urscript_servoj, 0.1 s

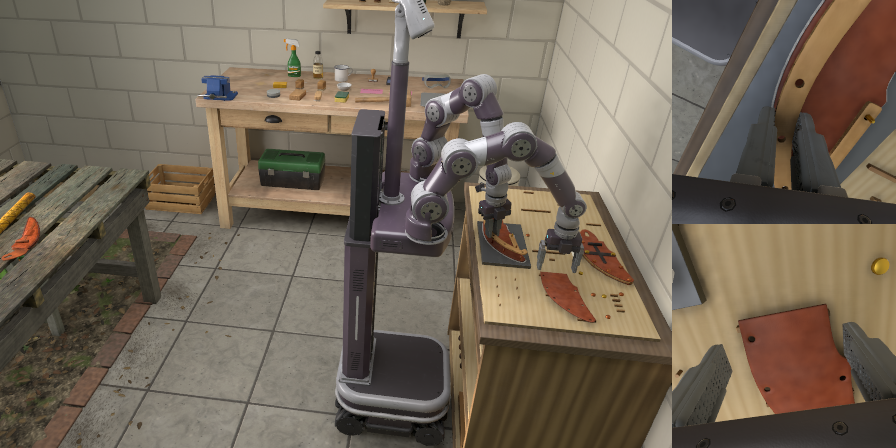R joints -5 26 31 85 0 37 96, 477 -150 63, 1 1 -100, 100 -1 1, 94. L joints -40 12 28 121 -13 17 -16, 293 14 67, 7 3 -100, 93 36 7, 18. Torso joints 697. Base. Camera -7 -1654 1097, -12 84 -53, 99 15 1
servoj([-0.0926, 0.4562, 0.5397, 1.4862, 0.0065, 0.6478, 1.6675]) # right
rq_move(0) # right
servoj([-0.6963, 0.2142, 0.4812, 2.1180, -0.2303, 0.3015, -0.2820]) # left
rq_move(207) # left
set_torso([0.697])
set_base([0.000, 0.000, 0.0000])

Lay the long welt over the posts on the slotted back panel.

servoj([-0.6977, 0.2210, 0.4826, 2.1152, -0.2227, 0.2954, -0.2873]) # left
rq_move(255) # left
set_base([0.000, 0.000, -0.0001])
